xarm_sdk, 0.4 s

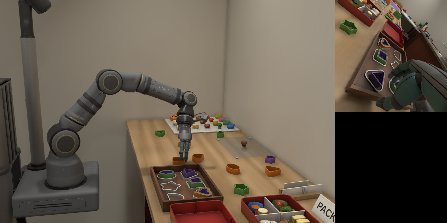R 498 -36 75, 0 -1 -100, -37 -93 1, 46, tips 12 10 104, 18 69 105, 3 69 105. Base. Camera 198 -1232 547, 18 95 -24, 98 -19 1
arm.set_servo_cartesian([498.3, -35.9, 75.2, 179.5, -0.3, -21.5])
arm.set_gripper_position(489)
arm.move_thumb(12.4, 9.8, 104.3)
arm.move_index(18.0, 68.8, 105.4)
arm.move_middle(2.9, 68.7, 105.4)
base.move(0.0, 0.0, 0.0)

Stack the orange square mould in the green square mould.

arm.set_servo_cartesian([495.3, 53.5, 65.5, 179.8, -0.1, -9.2])
arm.set_gripper_position(494)
arm.move_thumb(12.5, 9.6, 104.3)
arm.move_index(17.9, 69.0, 105.4)
arm.move_middle(2.9, 68.8, 105.4)
